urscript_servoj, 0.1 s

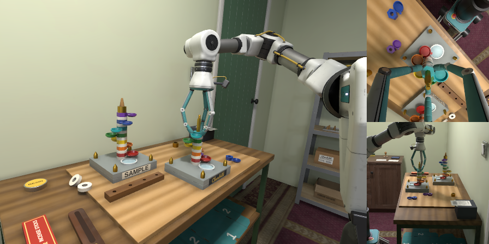R joints 134 33 -115 107 -63 78 146, 465 -58 162, 0 1 -100, -14 99 1, 30, tips 0 -22 199, 18 10 199, -18 11 199. Torso joints 237. Base. Camera 153 497 310, 55 -81 -18, -82 -57 7
servoj([2.3439, 0.5836, -2.0140, 1.8736, -1.0910, 1.3689, 2.5500])
rq_move(212)
set_thumb([0.000, -0.022, 0.199])
set_index([0.018, 0.010, 0.199])
set_middle([-0.018, 0.011, 0.199])
set_torso([0.237])
set_base([0.000, 0.000, 0.0000])

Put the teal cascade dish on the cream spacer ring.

servoj([2.3510, 0.5823, -2.0086, 1.8688, -1.0827, 1.3783, 2.5478])
rq_move(208)
set_thumb([0.000, -0.023, 0.199])
set_index([0.019, 0.011, 0.199])
set_middle([-0.019, 0.010, 0.199])
set_base([0.000, 0.000, 0.0001])
